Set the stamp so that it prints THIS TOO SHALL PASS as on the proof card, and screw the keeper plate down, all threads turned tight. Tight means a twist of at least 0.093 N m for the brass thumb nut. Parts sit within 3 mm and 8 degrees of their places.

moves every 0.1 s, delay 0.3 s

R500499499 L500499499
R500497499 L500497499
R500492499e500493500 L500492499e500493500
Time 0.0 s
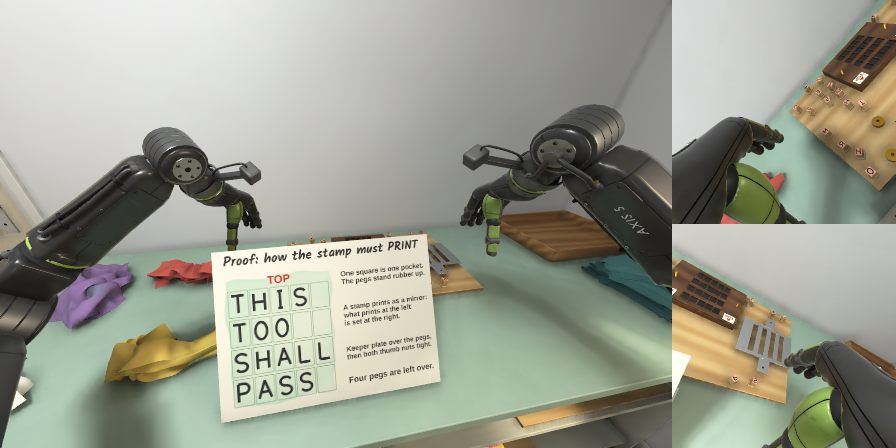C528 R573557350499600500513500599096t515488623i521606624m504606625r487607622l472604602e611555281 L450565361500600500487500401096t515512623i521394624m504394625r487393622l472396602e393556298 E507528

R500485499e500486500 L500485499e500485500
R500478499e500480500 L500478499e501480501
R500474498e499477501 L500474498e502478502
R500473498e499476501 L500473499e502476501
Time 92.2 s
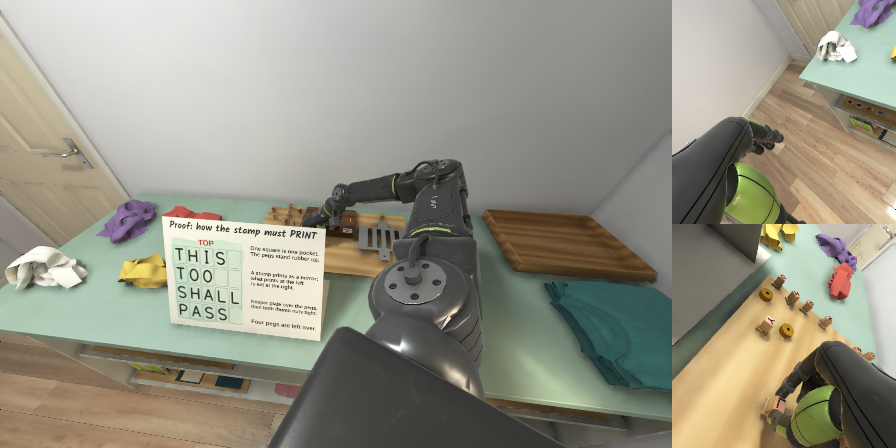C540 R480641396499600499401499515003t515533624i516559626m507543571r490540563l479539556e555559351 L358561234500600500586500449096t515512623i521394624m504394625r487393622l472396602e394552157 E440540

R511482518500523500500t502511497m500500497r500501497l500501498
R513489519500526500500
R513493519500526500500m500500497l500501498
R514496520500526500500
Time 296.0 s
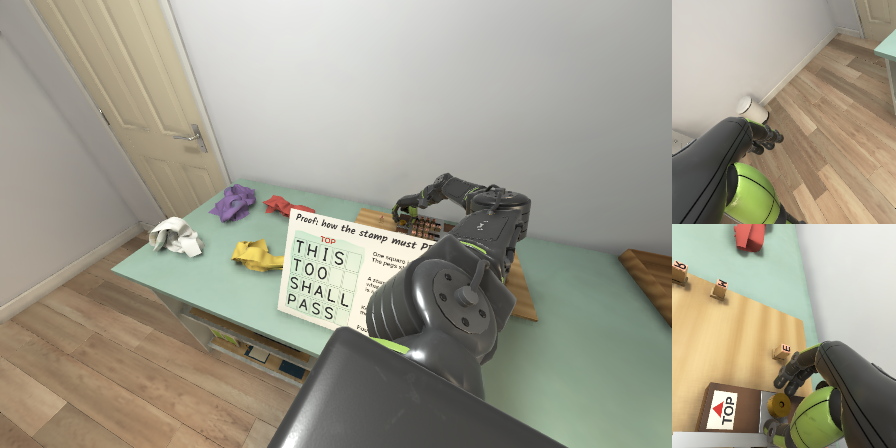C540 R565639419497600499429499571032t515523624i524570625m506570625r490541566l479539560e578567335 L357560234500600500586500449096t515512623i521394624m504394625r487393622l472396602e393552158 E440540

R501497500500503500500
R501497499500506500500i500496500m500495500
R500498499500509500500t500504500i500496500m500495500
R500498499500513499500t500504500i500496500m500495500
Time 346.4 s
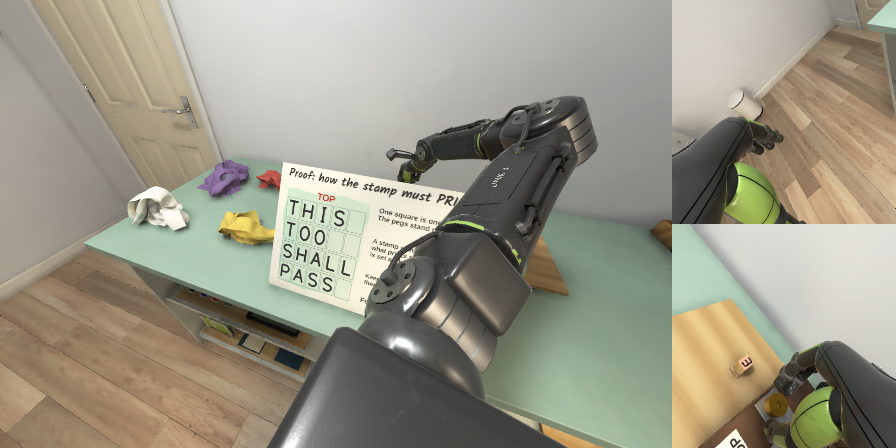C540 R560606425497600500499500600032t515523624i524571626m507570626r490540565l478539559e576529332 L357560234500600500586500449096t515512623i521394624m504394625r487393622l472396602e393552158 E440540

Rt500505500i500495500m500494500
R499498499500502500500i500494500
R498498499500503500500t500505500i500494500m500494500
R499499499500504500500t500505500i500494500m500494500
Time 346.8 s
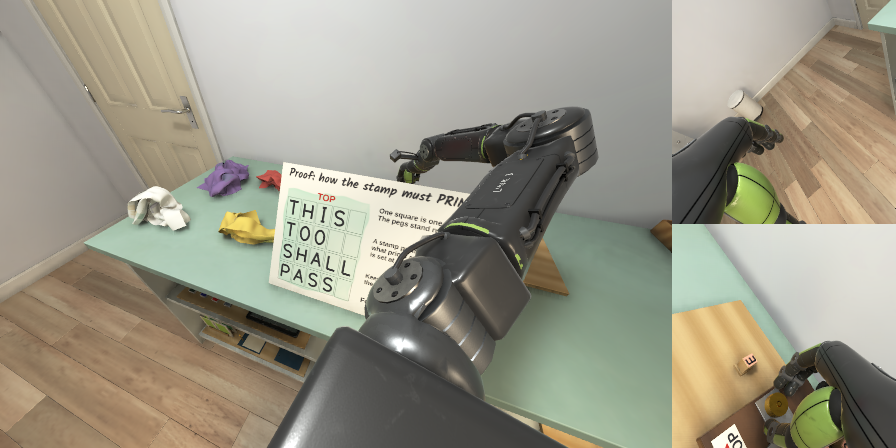C540 R560606425497600500493500600030t515524624i524570626m507569626r490540566l478539560e578531331 L357560234500600500586500449096t515512623i521394624m504394625r487393622l472396602e393552158 E440540

R500499499500507500500t500505500i500494500m500494500
R500498499500511500500t500499500i500494500m500499500
R500499499500516499500t501506498i500497499m499496498
R500499499500524499500t502513496i499495497m499493496r500500497l501500498
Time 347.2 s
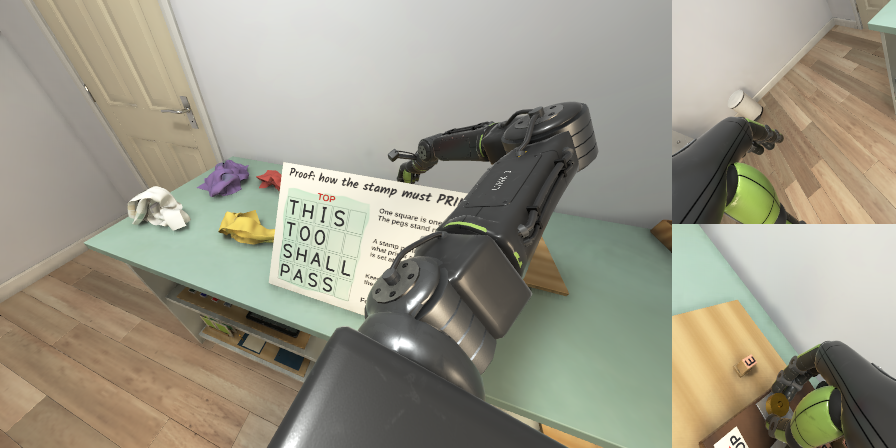C540 R560606425497600500499500600019t515528625i524563626m507563626r490540566l478539560e577530332 L357560234500600500586500449096t515512623i521394624m504394625r487393622l472396602e393552158 E440540

R500498499500532500500t502517495i498494497m499492496
R500498499500539500500t501513497i499494498m500493497r500500497l501500497
R500497499500542500500t501514496i499493498r500500497l501500497
R500497499500540500500t501515496i499492498m500492497
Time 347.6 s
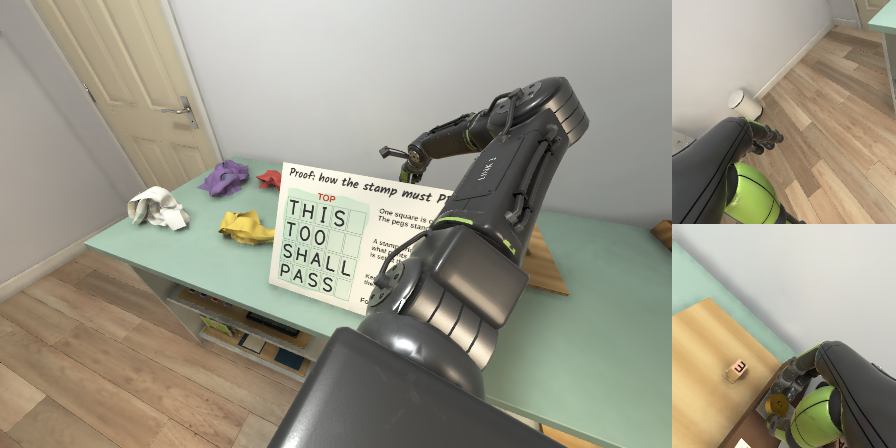C540 R560607424498600500528501596017t515529624i524562625m506562626r490540564l479539559e570524334 L357560234500600500586500449096t515512623i521394624m504394625r487393622l472396602e393552158 E440540

R500497499500534500500t502517495i498492497m500491496r500500497l500500498
R501497499500527500500r500500497l500500498
R501498498500520500500l500500498
R501498498500511500500t501512497i499495499m499493498r500501497l500501498
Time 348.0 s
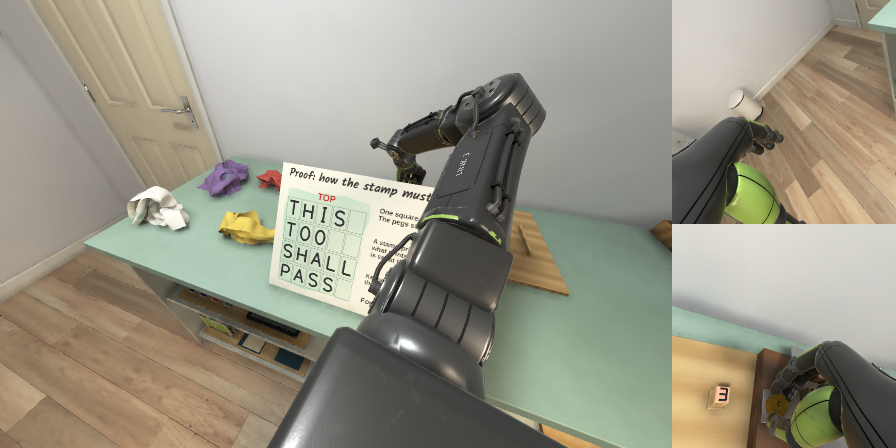C540 R560607424498600500577502563017t515530624i524561625m506562626r490540561l479539555e561523341 L357560234500600500586500449096t515512623i521394624m504394625r487393622l472396602e393552158 E440540

Rl500501498
hold
R500498498500500500500i499494498r499501499l500501499
Rt501514496i499493498m500493497
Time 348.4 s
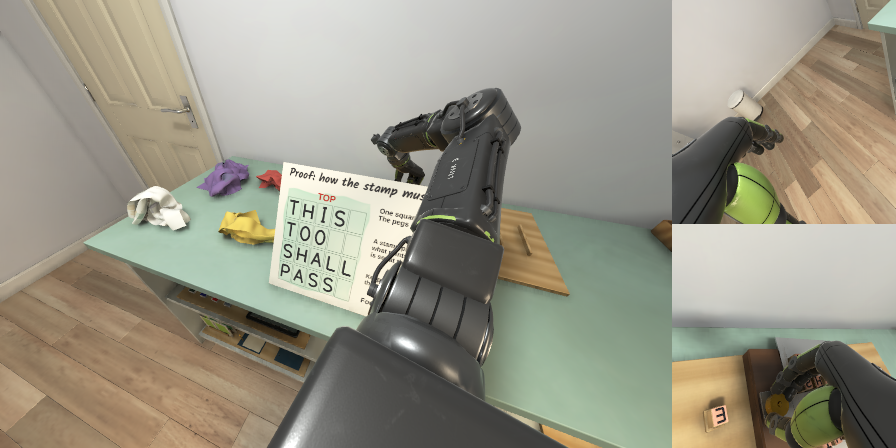C540 R560607424498600500591502542017t515530624i524561625m506562626r490541558l479540553e558528345 L357560234500600500586500449096t515512623i521394624m504394625r487393622l472396602e393552158 E440540

Rt501512497i499494498m500494497
R500498498501499500500t500504499i499498499m500498499r501500500
R500497498501496500500t500499500i500501500m500501500l500499500
R500496499501488500500t500497500i500503500m500503500
R500496499500480500500t500495500i500505500m500505500
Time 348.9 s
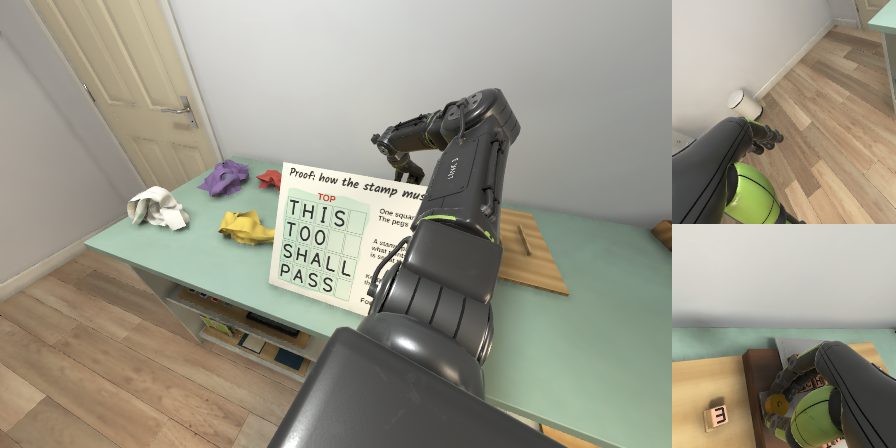C540 R560607424498600500591502542017t515529624i524562626m506562626r490542556l478541551e558529345 L357560234500600500586500449096t515512623i521394624m504394625r487393622l472396602e393552158 E440540

R500496499500471500500t500493500i500508500m500508500r500498503l501499502
R500497499500464500500t500496500i500506500r499499506l501499505
R500498498500461500500t500499500m500503500
R500499498501460500500m500500499r500500503
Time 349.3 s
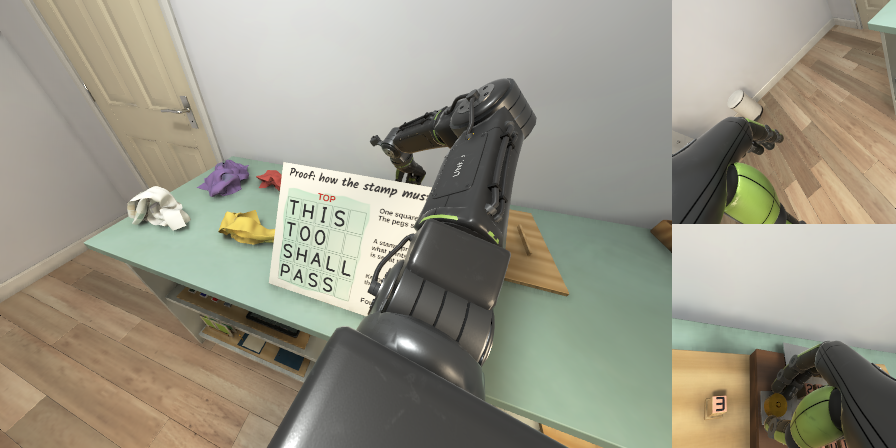C540 R560606425498600500574501567028t515524625i524568626m506568626r491541557l478540552e562524341 L357560234500600500586500449096t515512623i521394624m504394625r487393622l472396602e393552158 E440540

R500500499501463500500r500500502l500500502
R500501499500468500500r500500502
R500501500500475500500r500500502l500500502
R499501500500481500500r500500502
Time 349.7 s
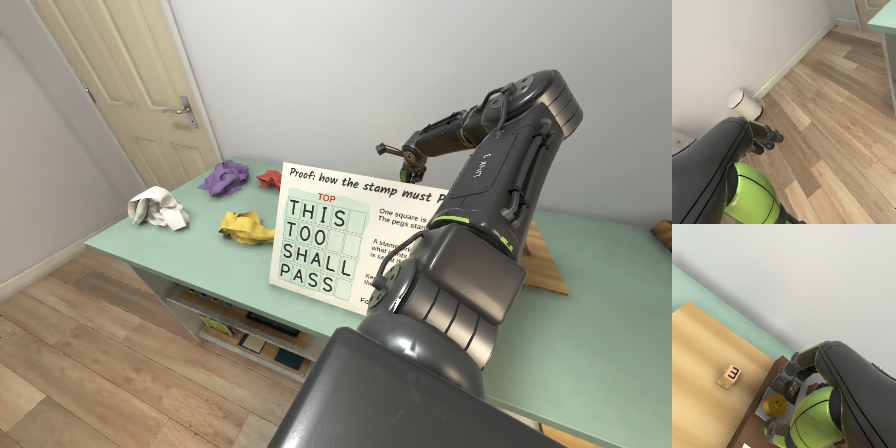C540 R560606424498600501524500597032t515523625i524571626m506570625r490540563l479539557e571523334 L357560234500600500586500449096t515512623i521394624m504394625r487393622l472396602e393552158 E440540

R499500499500488500500r500500502l500500502
L499500499
R500499498500499499500
hold
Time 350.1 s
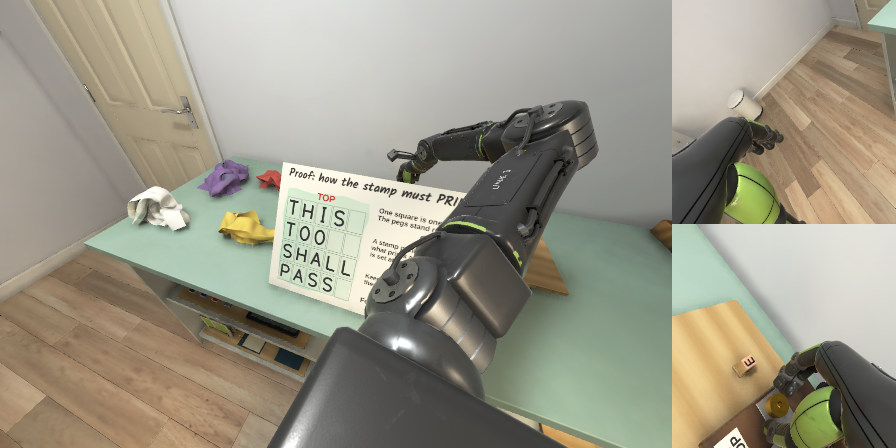C540 R560606425497600500496499600032t515523625i524571626m506570625r490540565l478539559e576530332 L357560234500600500586500449096t515512623i521394624m504394625r487393622l472396602e393552158 E440540

hold
R500498500500501500500t500506500i500494500m500495500
R501498500500502500500
R500498499500504500500i500494500m500495500
R500498499500506500500t500505500i500494500m500495500
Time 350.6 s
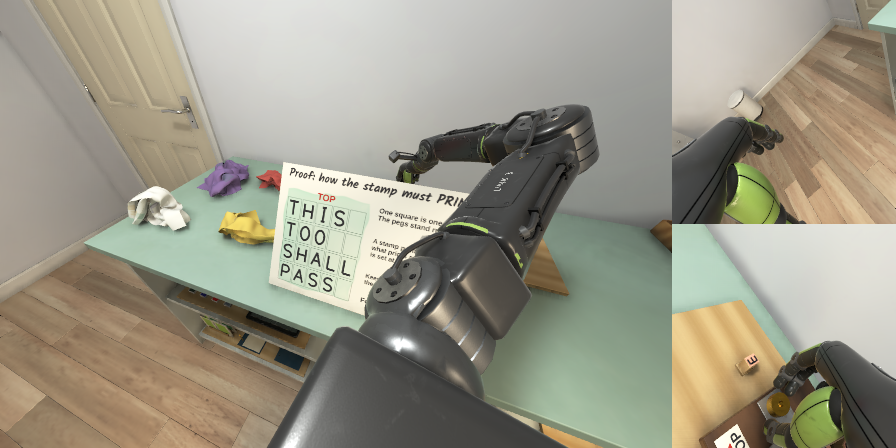C540 R560607424498600501494499600032t515523625i524571626m506570625r490540566l478539560e578531331 L357560234500600500586500449096t515512623i521394624m504394625r487393622l472396602e393552158 E440540

R500498499500509500500t500504500i500494500m500495500
R499498499500514500500t499500500i500499500m500495500
R500498499500521500500t500504499i499496499m500499500
R500498499500529500500t502511497i498493498m500497498r500500498l501500498
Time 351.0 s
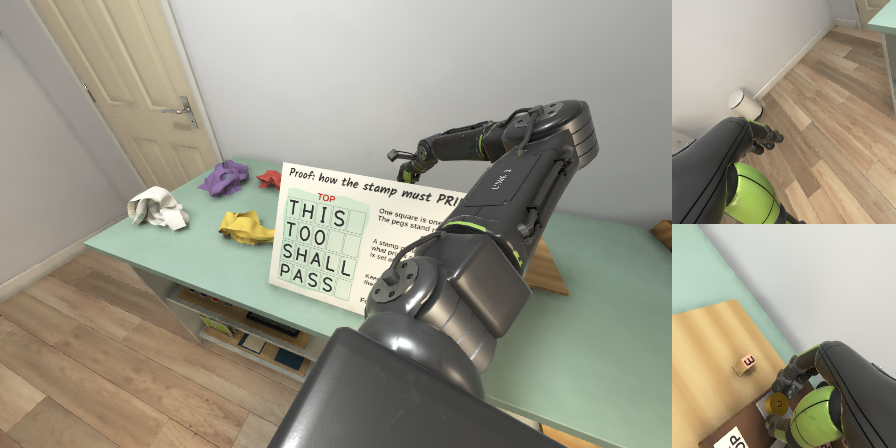C540 R560606425498600500500500600020t515529625i524564626m506564625r490540566l478539560e576529332 L357560234500600500586500449096t515512623i521394624m504394625r487393622l472396602e393552158 E440540

R499498499500536500500t502515496i498491497m500495497r500500497
R500498499500541500500l501501497
R500498500501540500500t503515496i499490497m499494498r500500497
R500498500501536500500t503517495r500500497l501500497
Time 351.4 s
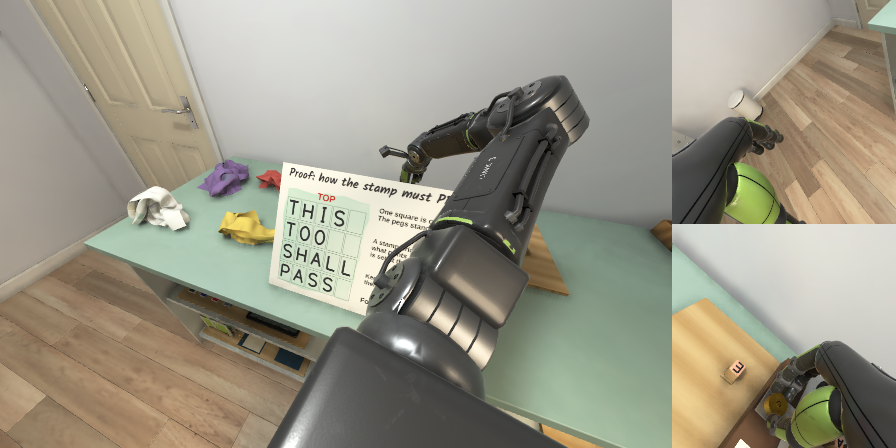C540 R560606424498600500531501595018t514530625i524563626m506562626r490540566l479539559e569522335 L357560234500600500586500449096t515512623i521394624m504394625r487393622l472396602e393552158 E440540

R501497499500530500500t504518494i498490497m499494497r500500497l500500498
R501498499500523500500m500494497r500500497l500500498
R501498499500515501500r500500497l500500498
R500497499500507501500t504516495i498491497m500496498l500501498
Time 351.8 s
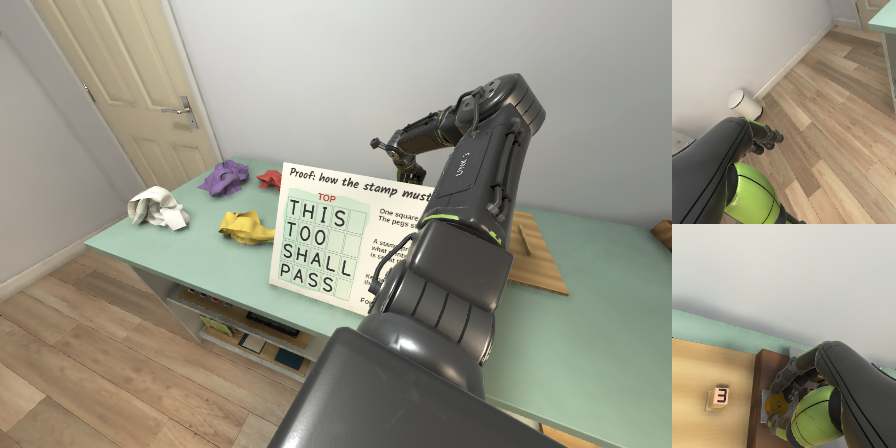C540 R560606425498600501578501562016t514530625i525562626m506561625r490540562l479540556e561524342 L357560234500600500586500449096t515512623i521394624m504394625r487393622l472396602e393552158 E440540

Rt503515496m500497499r500501498l500501498
Rt503513496i499492497l500501498
Rr499501499
R500498499500499500500t502507498i499496499m500498499
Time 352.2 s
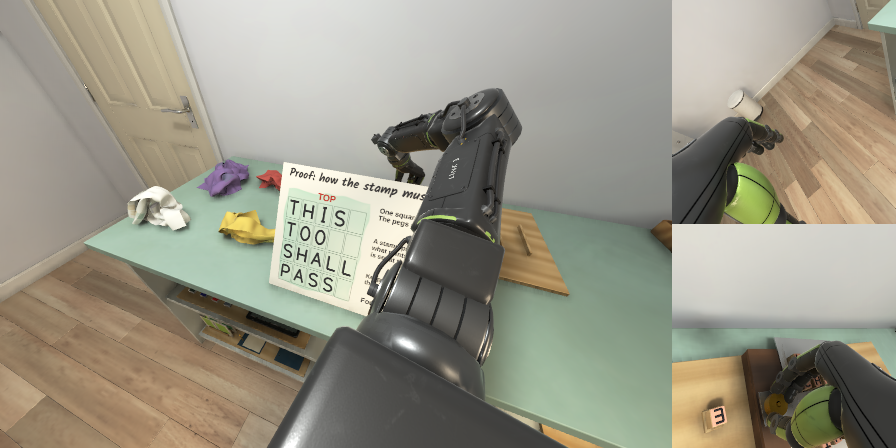C540 R560606424498600501591502542016t514531624i524562626m506561624r490540558l479540553e558529345 L357560234500600500586500449096t515512623i521394624m504394625r487393622l472396602e393552158 E440540

R500497499500497499500t500501500i499500500m500499500r500499501l500500501
R500497499500492499500t500498500i499502500m500502500
R500496499500484500500t500496500i500504500m500504500
R500495499500474500500t500493500i500509500m500509500r500500502l500500502
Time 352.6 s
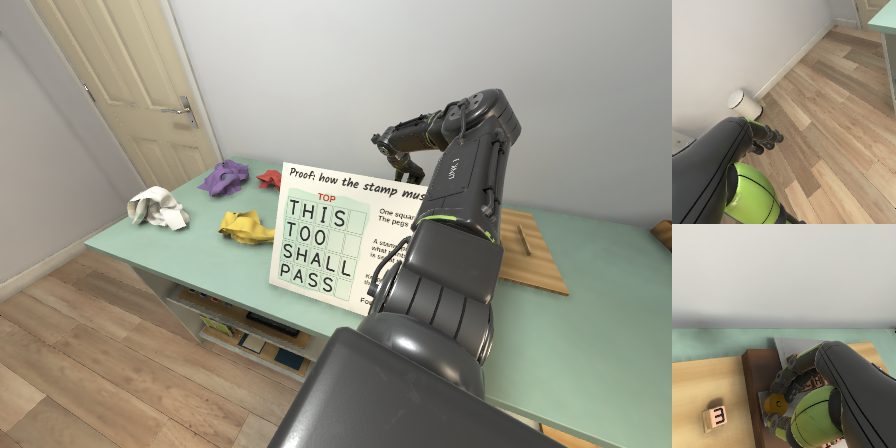C540 R560606424498600500590502543017t515530624i524563626m506561625r490541557l478541551e558529345 L357560234500600500586500449096t515512623i521394624m504394625r487393622l472396602e393552158 E440540

R500496499500466500500i500507500r500500503
R500498499500462501500t500497500i500503500r500499503l501497503
R500499498500460501500r500500502l501498503
R500500498500461500500r500500502l501499503
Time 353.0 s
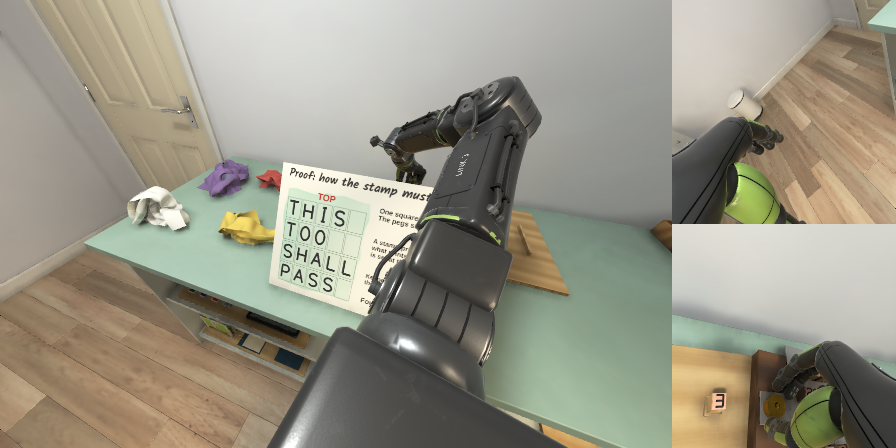C540 R560605425499600500573501568029t514524625i524569626m506568625r490540559l478541553e561524342 L357560234500600500586500449096t515512623i521394624m504394625r487393622l472396602e393552158 E440540

R500501499501466500500t501501500r500500502l500500502
R500501500501472500500r500500502l500500502
R499501499500479500500r500500502l500500502
R499501499500485500500r500500502
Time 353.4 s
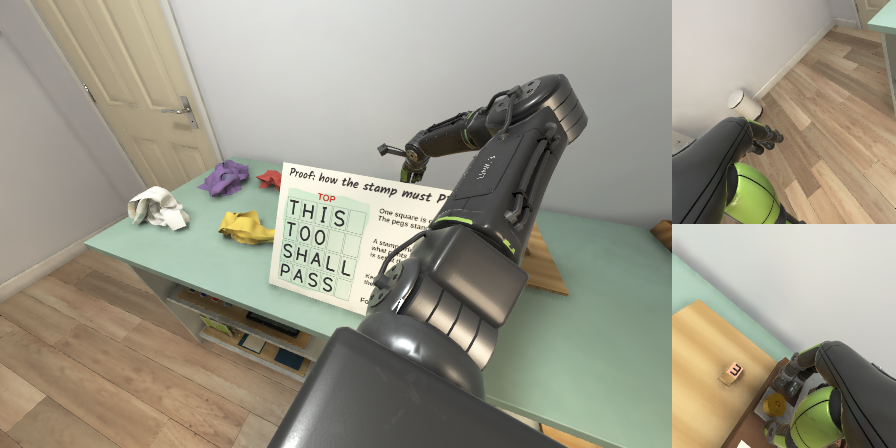C540 R560605425498600500523500597033t514523625i524570626m506571625r490540562l479539557e570523335 L357560235500600500586500449096t515512623i521394624m504394625r487393622l472396602e393552158 E440540

R500500499500492499500
Rr500501501
R499498499500500500500l500500501
hold
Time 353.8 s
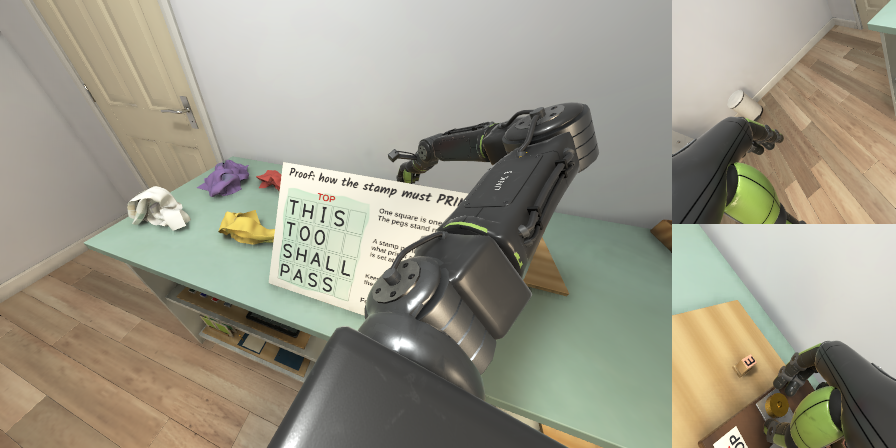C540 R560606425498600501495499600032t515523625i524570626m506571625r490540565l479539559e577530331 L357560235500600500586500449096t515512623i521394624m504394625r487393622l472396602e393552158 E440540

Rt500506500i500493500m501496501
R500499499500501500500
R500499499500503500500i500493499m500495500
R500498499500505500500t500505500i500493500m500494500
R500498499500508500500t500505500i500494500m500494500
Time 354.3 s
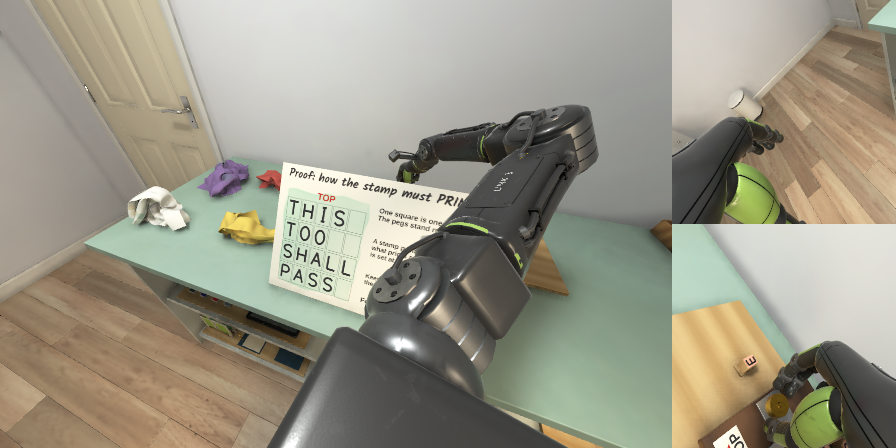C540 R560606425498600501495499600024t515527625i524565626m507568626r490541566l479539560e577531331 L357560234500600500586500449096t515512623i521394624m504394625r487393622l472396602e393552158 E440540

R500498499500513500500t500500499i500499500m500494500
R500499499500518500500t500506498i499496498m500497498
R500499499500526500500t501512496i498493497m499495496r500500498l501501498
R500498499500534500500t502517495i498491497m499493496r500500497
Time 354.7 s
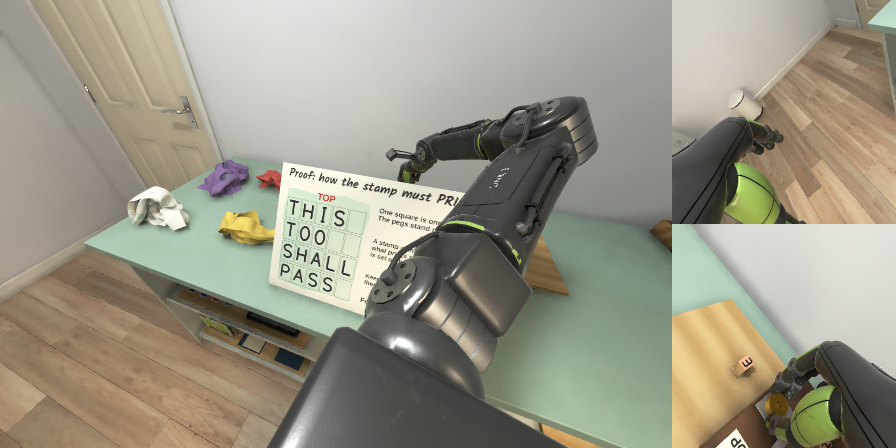C540 R560606425498600500505500600018t515529625i525561627m507564626r490541566l479539560e576529332 L357560234500600500586500449096t515512623i521394624m504394625r487393622l472396602e393552158 E440540

R500498499500539500500t501514497i499493498m500494498l501500497
R500497499500541500500t502515496i499492498m500494498r500500497l500500497
R501497499500538500500t502516495i498491497m500493497r500500497
R501498499500533500500t502518494i498490496m499491496l500500498
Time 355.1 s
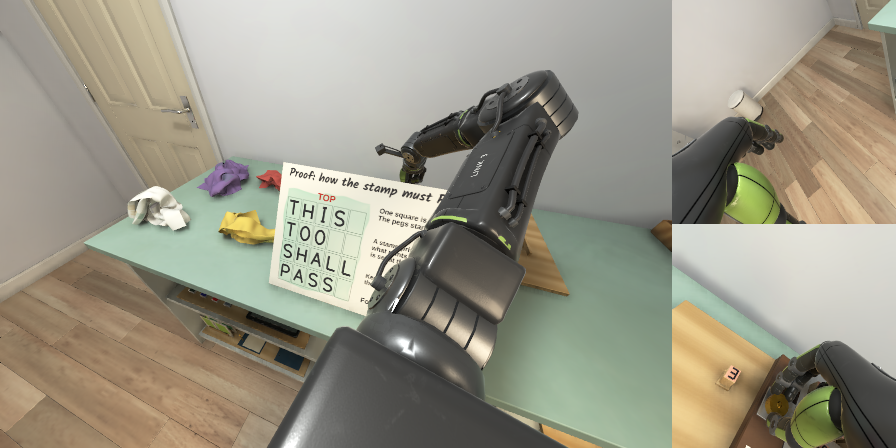C540 R560607425498600500546501589016t515530624i524561626m506563625r490541564l479540558e567522336 L357560234500600500586500449096t515512623i521394624m504394625r487393622l472396602e393552158 E440540

R501498499500526500500i498490497r499500497l501501498
R501497498500518500500i498491497m500492497l501501498
R501497498500509500500t502515496i498492498m500494498r500501497l500501498
Rt502513496i498493498m500495498l500500498
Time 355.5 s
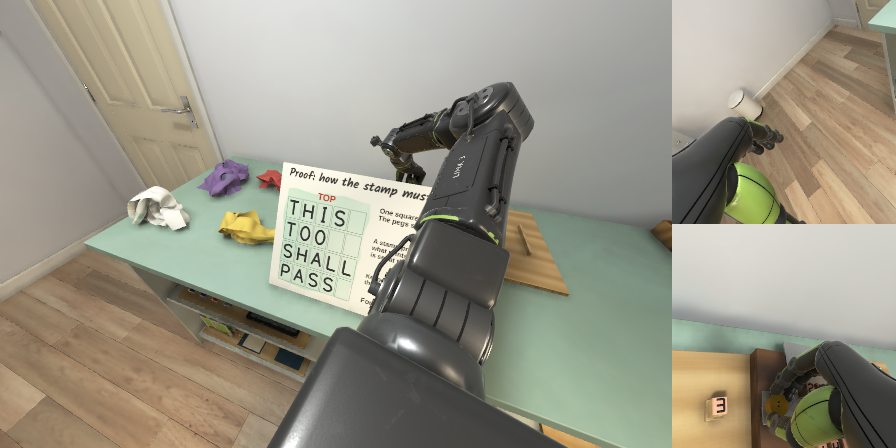C540 R560607425498600500585502552016t515531624i524560625m506562625r491540560l479539555e560526343 L357560234500600500586500449096t515512623i521394624m504394625r487393622l472396602e393552158 E440540

Rr500501498l500500498
Rt502516495i498492497m500494497l500501498
Rt501512497i499494498m500495498l500501499
R500498499500498499500t500503499i500498499m500499499l500500501
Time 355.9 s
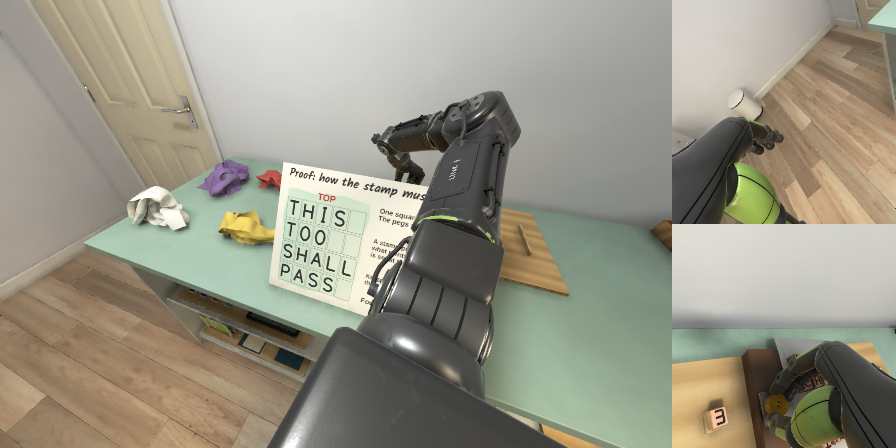C540 R560606424498600500591502541016t515530624i524561626m506562625r490541557l479540552e559529345 L357560234500600500586500449096t515512623i521394624m504394625r487393622l472396602e393552158 E440540

R500497499500495499500t500499500i500501500m500502500r500500501
R500496498501487500500t500497500i500504500m500504500
R500496498500478500500t500495500i500507500m500505500
R500496499500469500500t500493500i499510500m500507501r500500503l500500502
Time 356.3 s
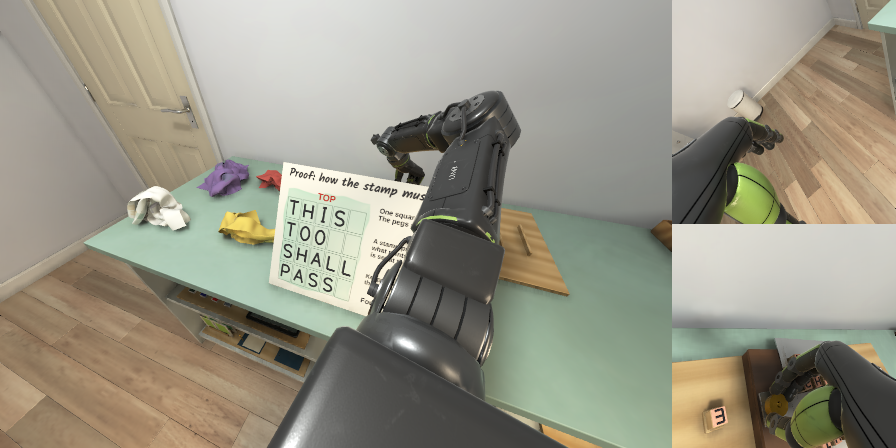C540 R560606425499600500590501545018t515529625i525561626m506563625r490542557l478541552e559529345 L357560234500600500586500449096t515512623i521394624m504394625r487393622l472396602e393552158 E440540

R500497499500463501500t500496500i499506500m500504500r500499504l500500503
R500498498500461501500l500499503
R500499498500461500500
R500500499500464500500t500501500r500500502l500500502
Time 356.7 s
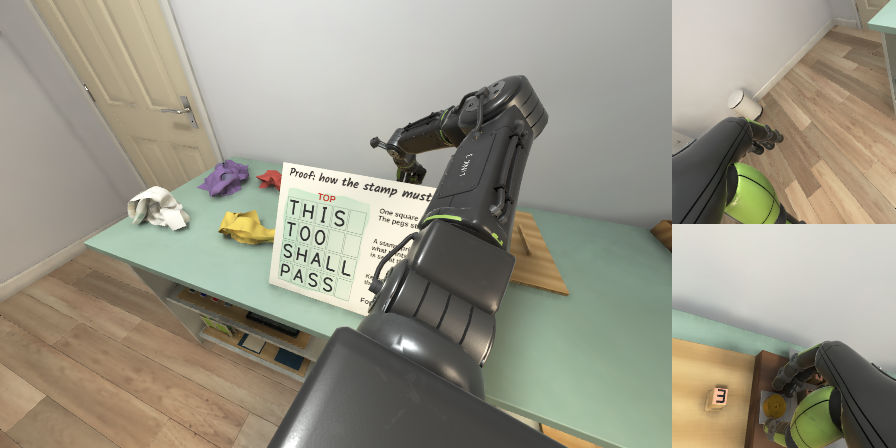C540 R560605425498600500562501579033t515523625i524571626m506570626r490541560l478541554e564523339 L357560234500600500586500449096t515512623i521394624m504394625r487393622l472396602e393552158 E440540

R500501499500468500500l500500502
R500501499500476500500r500500502
R499501499500482500500r500500502l501500502
R499500499500489500500r500500502
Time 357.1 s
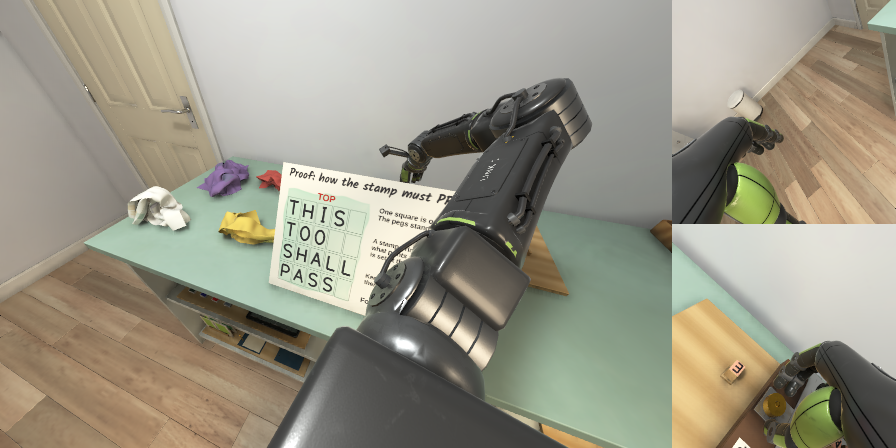C540 R560606425498600500518500598032t515523625i524571626m506570625r490541562l478540556e571524334 L357560235500600500586500449096t515512623i521394624m504394625r487393622l472396602e393552158 E440540

Rr500500502
Rl500499501
hold
Rt500503500i500496500m500498500
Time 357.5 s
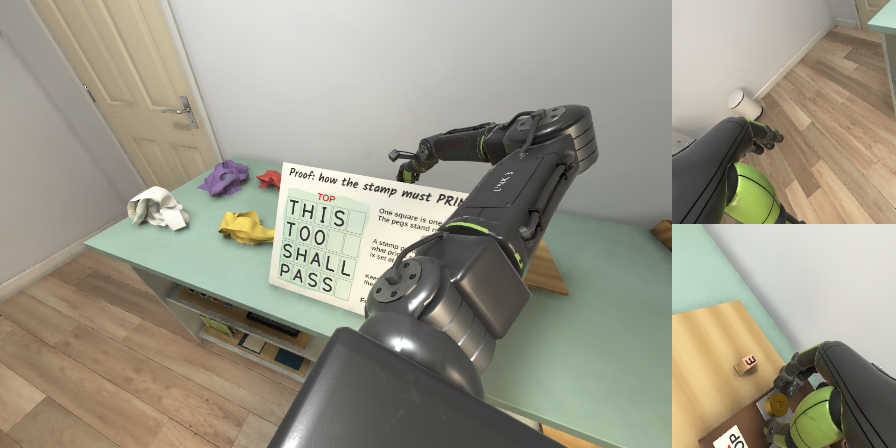C540 R560606424498600500494500600032t515523625i524571626m506570625r490541565l479540559e578531331 L357560234500600500586500449096t515512623i521394624m504394625r487393622l472396602e393552158 E440540

R500499500500501500500t500506500i500494500m500496500
R500499500500502500500i500494500m500496501
R499498499500504500500t500505500i500493500m500496501
R499498499500506499500t500500499i500494500m500495500
R500498499501510499500t500499500m500494500
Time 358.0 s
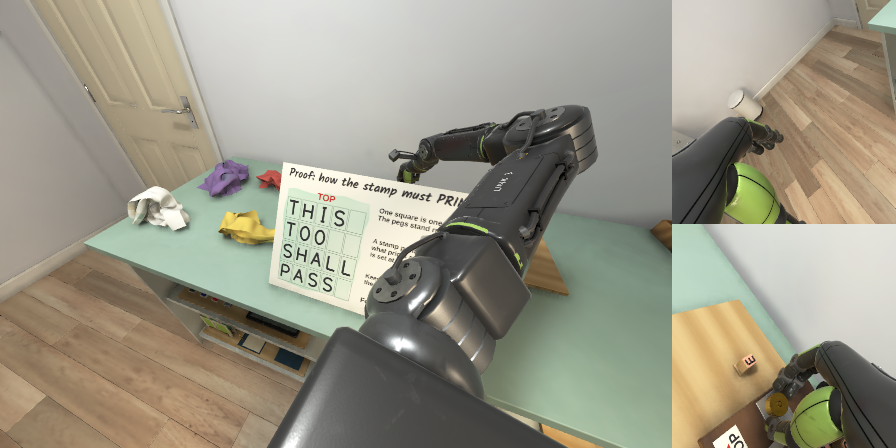C540 R560606425498600500496500600023t515528625i524566626m506567625r490540566l478539559e577531332 L357560234500600500586500449096t515512623i521394624m504394625r487393622l472396602e393552158 E440540

R500499499501515500500i500499499m500494499
R500498499500523500500t500501500i500496499m500499499
R500498498499531500500t501508498i499493498m500496498r500500499l501500499
R500499498500537500500t501515496i498490497m500493497r500500497l501500497
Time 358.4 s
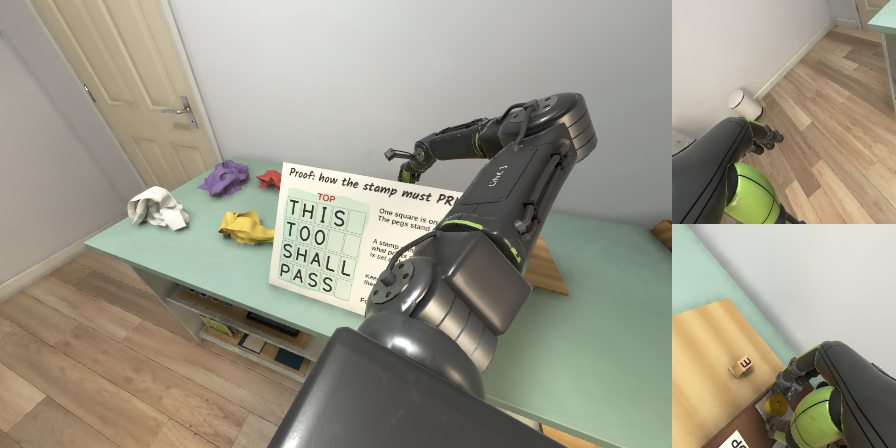C540 R560606425498600501508500600020t515527624i524562626m506562626r490540566l478539559e575528332 L357560234500600500586500449096t515512623i521394624m504394625r487393622l472396602e393552158 E440540

R500498499500541500500t502517495i498489496m500491496
R500498499500540500500r500500497l501500497
R500498499501536500500r500500497l501500498
R500498499501529500500l500500498
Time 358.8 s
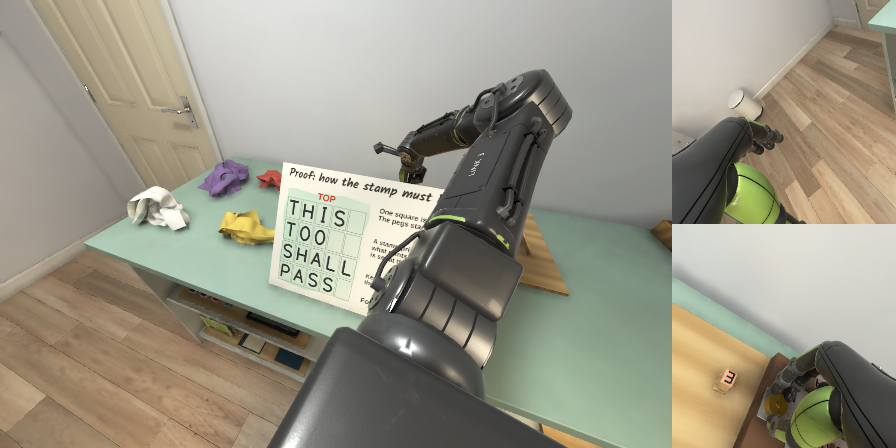C540 R560606424498600500554501584017t515529624i524561626m506562626r490540564l479539558e566522337 L357560234500600500586500449096t515512623i521394624m504394625r487393622l472396602e393552158 E440540

R500498498500521500500i498491497r500500497l500500498
R501498498500512500500
R501498499500505500500r500501497l500501498
hold
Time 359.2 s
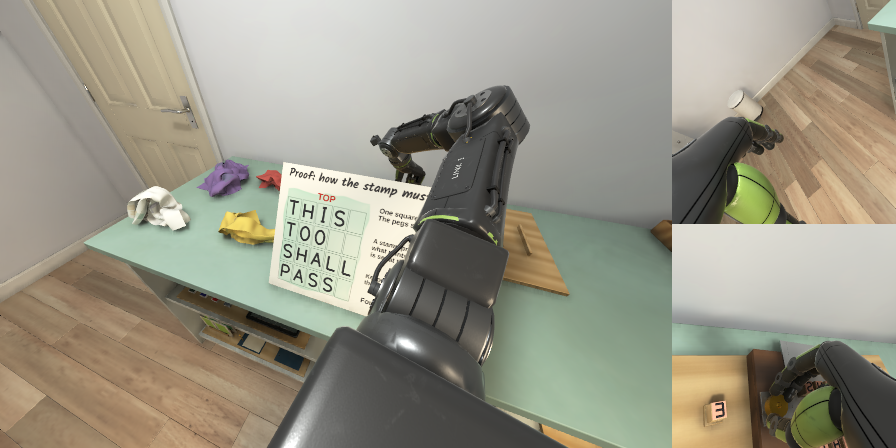C540 R560606425498600501588501548016t514529624i525560625m507562625r491540560l479539555e560527343 L357560234500600500586500449096t515512623i521394624m504394625r487393622l472396602e393552158 E440540

hold
R500498498500498500500t502515496i498492498m499493497l500501499
R500497498500495500500t501507499i499496499m500497499
R500496499500488500500t500499500i500500499m500501500l500500501
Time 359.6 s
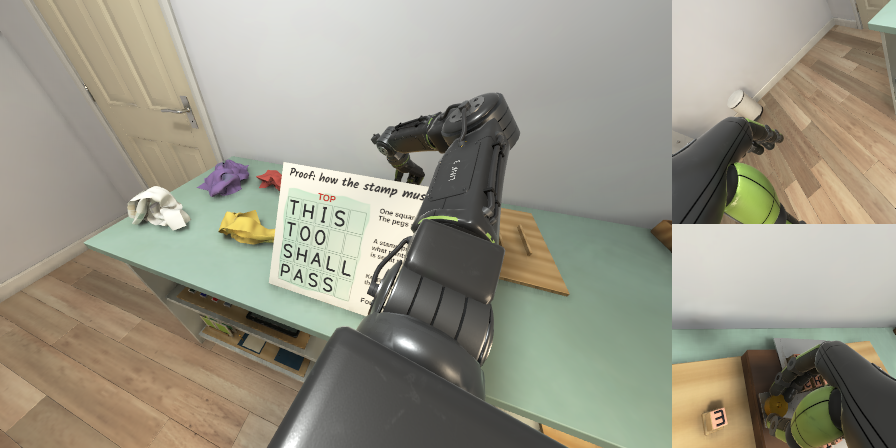C540 R560606425498600500591501541016t514529624i525560625m507561625r491541557l479540552e559530345 L357560234500600500586500449096t515512623i521394624m504394625r487393622l472396602e393552158 E440540

R500496499500479500500t500497500i500502500m500503500l500499501
R500495498501470501500t500496500i500504500m500505500
R500496498501464501500t500494500i500510500m500508500r500499502l500500502
R500498498500461500500t500497500i499508500m500506500r500498503l500500502
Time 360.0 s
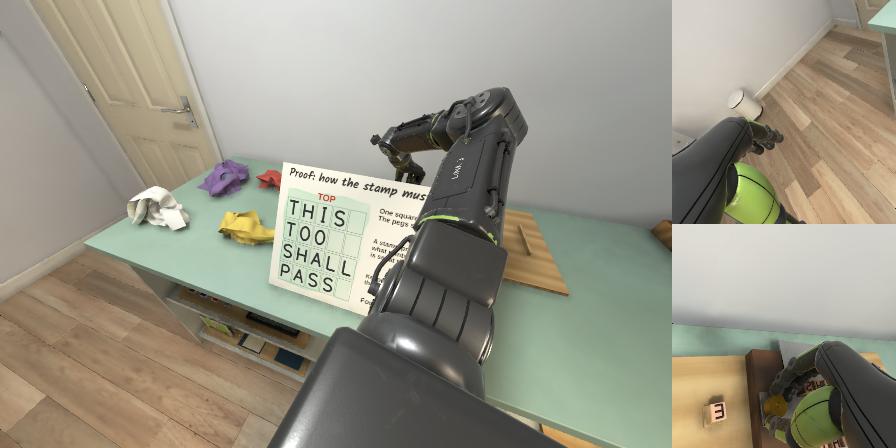C540 R560606425498600500585501553019t515527625i525561625m507562625r491541557l478541552e560528344 L357560234500600500586500449096t515512623i521394624m504394625r487393622l472396602e393552158 E440540

R500500499500460500500r500499506l501498503
R500500499500463500500r500500504l501498503
R500501499500468500500l501499503
R499501499501475500500r499500502
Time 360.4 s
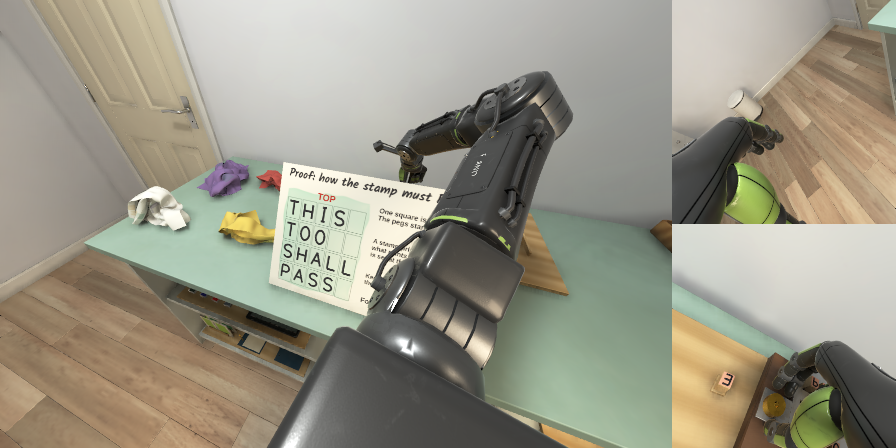C540 R560605424498600500544501590032t515523624i524570626m506570625r491540560l478540555e567522337 L357560235500600500586500449096t515512623i521394624m504394625r487393622l472396602e393552158 E440540

R499501499501482500500
R499500499500489500500r500500502l500500501
R499499499l500500501
Rr500501502
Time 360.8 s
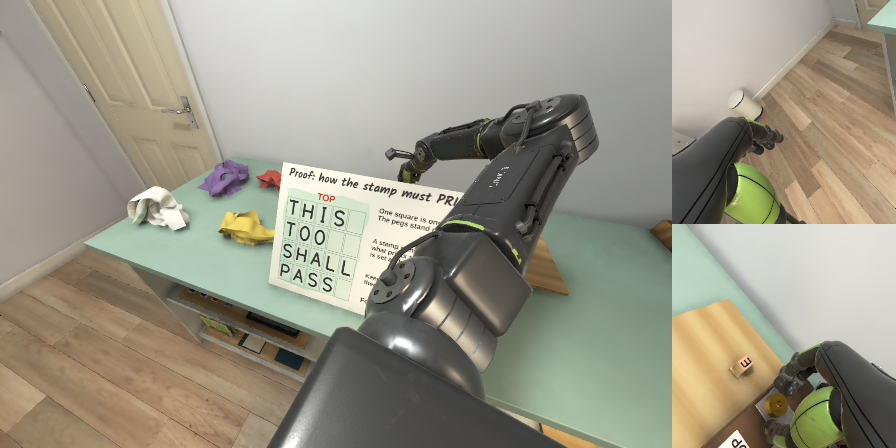C540 R560606425497600501502499600032t515523624i524571626m506570625r490540564l479538558e575528332 L357560235500600500586500449096t515512623i521394624m504394625r487393622l472396602e393552158 E440540

Rl500501501
Rt500502500i500498500m500499500
Rt500505500i500494500m500495500
R500498499500502500500t500505500
R500499499500504500500t500505500i500494500m500495500
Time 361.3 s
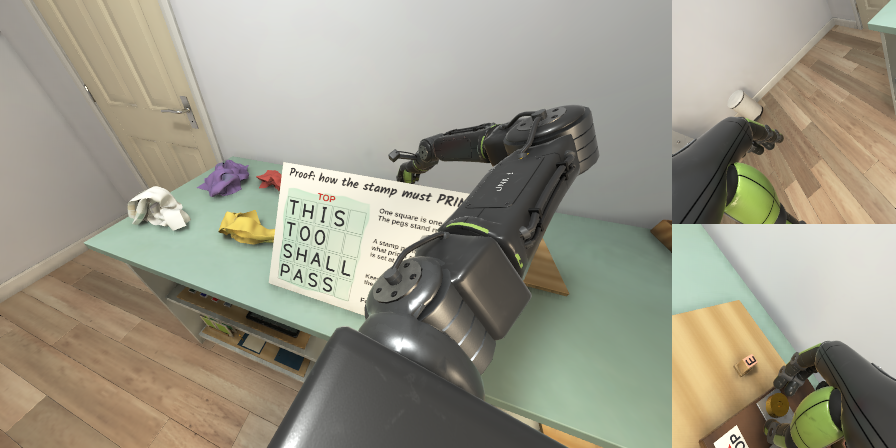C540 R560606424497600500495500600032t515523624i524570626m506570625r490541566l479539559e578531331 L357560234500600500586500449096t515512623i521394624m504394625r487393622l472396602e393552158 E440540

R500499499500506500500t500504500i500494500m500495500
R500498499500510500500t500504500i500494500m500495500
R500498499500514499500t500499500i500499499m500495500
R500499499500522499500t501504499i499496499m500498499r500500499
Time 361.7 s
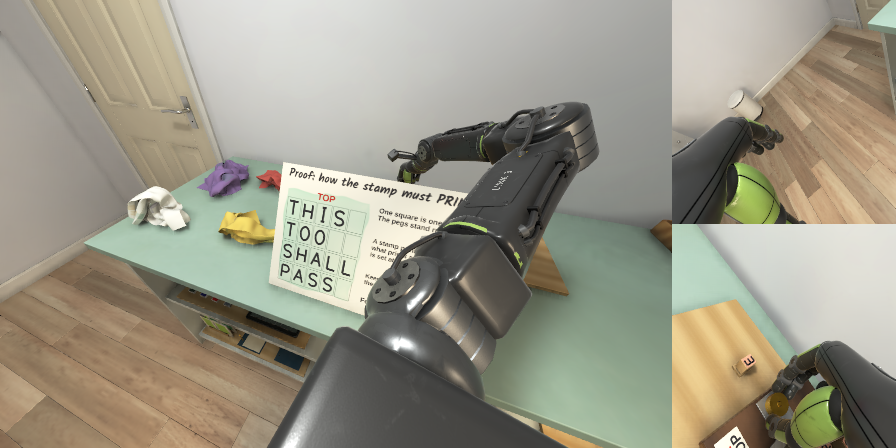C540 R560606424497600500499500600021t515529624i524564626m506565625r490541566l479539560e577530331 L357560234500600500586500449096t515512623i521394624m504394625r487393622l472396602e393552158 E440540

R500499499500530500500t502511497i498493498m500496498r500500497l500500498
R499498499500537500500t502514496i499492498m499495497l501500497
R499498499500541500500i499492497r500500497
R500498499500540501500t502514496i499491497m499494497r500500497l501501497
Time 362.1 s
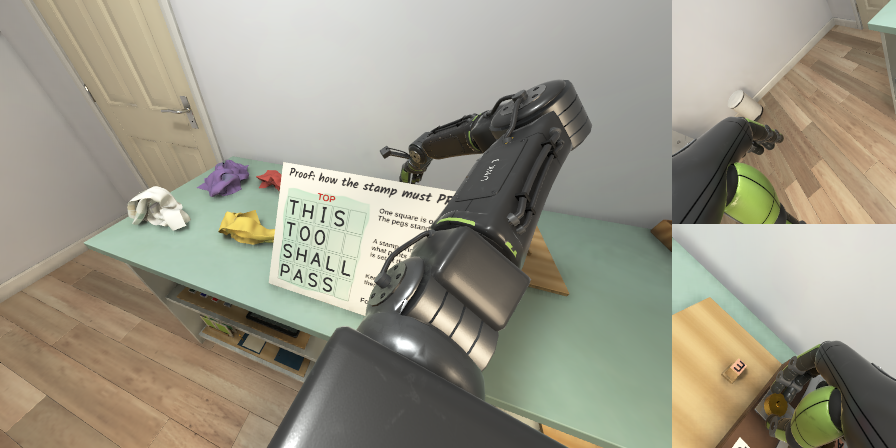C540 R560606424498600500533501594018t515529624i524562626m507562626r490541565l479539559e569523335 L357560234500600500586500449096t515512623i521394624m504394625r487393622l472396602e393552158 E440540

R500498499500536501500t503516495i498490497m500494497r500500497
R500497499500529500500t503517495m500494497r500500497l500500498
R500497499500522500500r500500497l500500498
R501498499500514500500t503514496i498491497m500495498l500500498
